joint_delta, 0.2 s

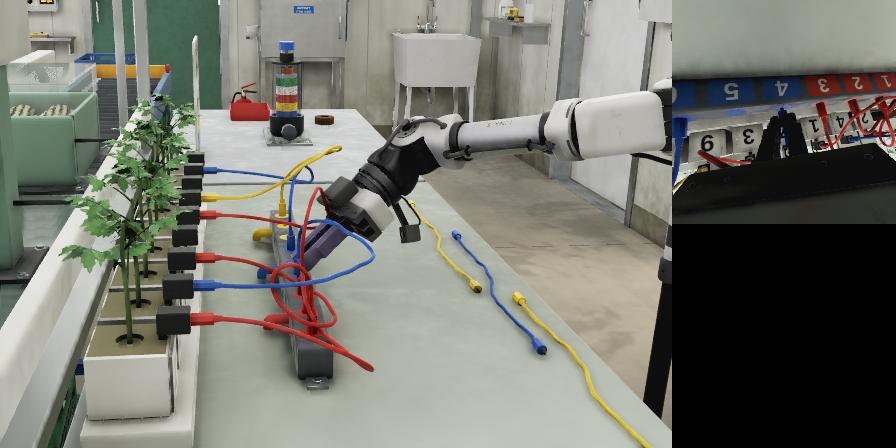R joints -46 91 103 108 146 65 93, 883 -37 66, 78 9 -62, -11 99 0, 11. Torso joints 665. Base. Camera 1233 958 432, -35 -89 -29, -93 36 2

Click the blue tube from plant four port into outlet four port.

R507487514484499490503489 T499 B500500500
